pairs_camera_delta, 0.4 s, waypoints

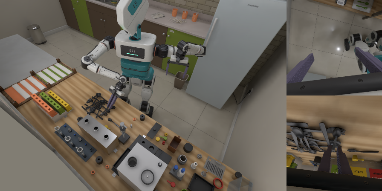R -284 91 1197, -47 85 21, 75 52 -42, 16. L 262 -169 1171, -4 66 75, -97 -20 13, 128. Base. Camera 1016, 4 -66 -75

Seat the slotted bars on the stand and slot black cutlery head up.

R: position x=-1 y=+16 z=+18 rotation rx=+0.0 ry=+0.0 rz=-0.2 | L: position x=+0 y=+0 z=+0 | base forward=+0 left=+0 turn_left=+0.0
